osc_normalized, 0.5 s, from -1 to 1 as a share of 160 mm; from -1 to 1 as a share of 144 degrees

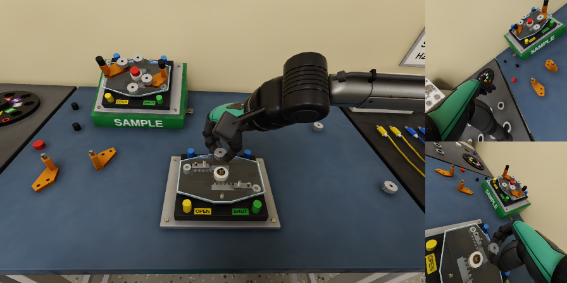R 453 -136 70, 2 1 -100, 93 38 3, 18, tips 14 31 123, 24 64 125, 6 64 125, -10 41 58, -21 40 52. L 496 346 154, 0 0 -100, -99 17 0, 96, tips 15 12 123, 21 -106 124, 4 -106 125, -13 -107 122, -28 -104 102. Base. Head -16 32. Camera 176 -24 379, 69 -23 -69, -26 -96 6

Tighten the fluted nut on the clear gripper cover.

[0.004, 0.009, 0.001, 0.001, 0.000, -0.423, 0.92, -0.005, -0.043, 0.021, 0.004, 0.024, 0.007, 0.002, 0.016, 0.009, -0.006, 0.005, -0.002, -0.002, 0.006, -0.005, 0.000, 0.000, 0.000, 0.000, 0.000, 0.000, -1.00, 0.000, 0.000, 0.000, 0.000, 0.000, 0.000, 0.000, 0.000, 0.000, 0.000, 0.000, 0.000, 0.000, 0.000, 0.000, 0.000, 0.000, 0.000, 0.000, 0.000]
